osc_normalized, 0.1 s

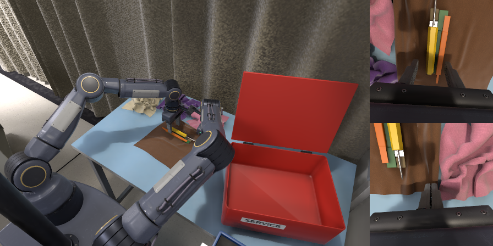R 653 -136 30, 17 13 -98, 98 0 17, 1. L 606 10 45, 0 0 -100, -100 6 0, 52. Base. Camera -18 -448 868, 59 37 -72, 54 -84 0

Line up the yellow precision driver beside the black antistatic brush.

[0.000, 0.000, 0.000, 0.000, 0.000, 0.000, 1.00, -0.008, -0.014, 0.005, 0.000, 0.000, 0.000, 0.06, 0.000, 0.000, 0.000]
